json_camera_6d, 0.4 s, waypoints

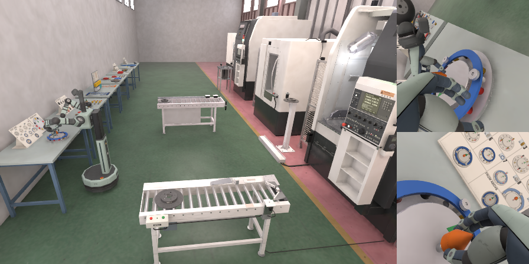R -2026 8 3265, -1 91 41, -96 10 -27, 23, tips 13 21 104, 20 57 106, 5 56 105, -8 36 47. L -1945 54 3086, -1 91 41, 12 41 -90, 35, tips 12 -16 104, 20 -63 105, 5 -63 105, -8 -34 55. Base. Camera 2307, 1 -91 -41
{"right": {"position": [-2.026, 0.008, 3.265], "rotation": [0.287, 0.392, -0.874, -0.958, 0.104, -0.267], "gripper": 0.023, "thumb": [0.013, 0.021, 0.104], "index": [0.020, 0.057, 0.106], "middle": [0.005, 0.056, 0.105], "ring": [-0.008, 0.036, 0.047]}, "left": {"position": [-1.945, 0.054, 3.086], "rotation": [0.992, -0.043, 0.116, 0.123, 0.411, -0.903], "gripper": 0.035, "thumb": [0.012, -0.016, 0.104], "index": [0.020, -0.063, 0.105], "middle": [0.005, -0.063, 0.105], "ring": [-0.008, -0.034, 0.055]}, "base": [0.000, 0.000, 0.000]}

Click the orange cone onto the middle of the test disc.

{"right": {"position": [-2.025, 0.015, 3.270], "rotation": [0.287, 0.392, -0.874, -0.958, 0.104, -0.268], "gripper": 0.008, "thumb": [0.015, 0.045, 0.096], "index": [0.018, 0.045, 0.102], "middle": [0.005, 0.044, 0.101], "ring": [-0.008, 0.036, 0.047]}, "left": {"position": [-1.945, 0.054, 3.086], "rotation": [0.992, -0.043, 0.116, 0.123, 0.412, -0.903], "gripper": 0.035, "thumb": [0.012, -0.015, 0.104], "index": [0.020, -0.063, 0.105], "middle": [0.005, -0.063, 0.105], "ring": [-0.008, -0.034, 0.056]}, "base": [0.000, 0.000, 0.000]}
